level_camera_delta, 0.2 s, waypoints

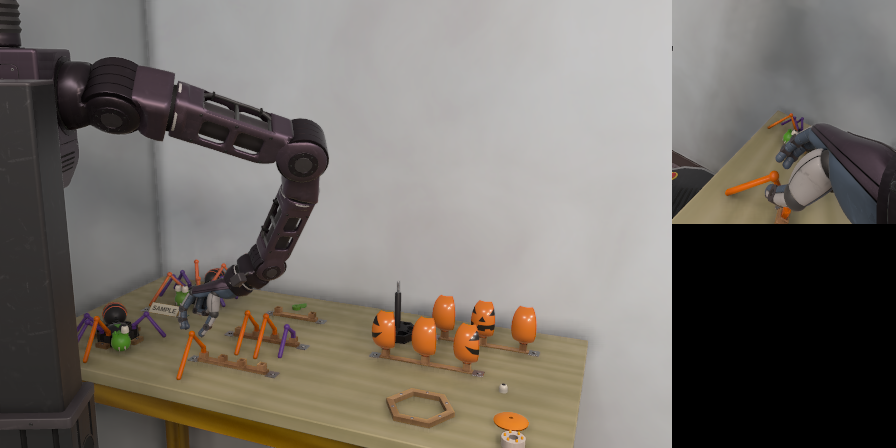R -280 524 1244, -33 91 -23, -88 -21 42, 27, tips 13 19 104, 19 59 105, 6 59 105, -8 34 55, -18 33 50. Base. Camera 611, 0 24 97, 100 0 0

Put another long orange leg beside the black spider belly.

R497508498500500500501t500500500i500500500m500500500r500500499l500500500
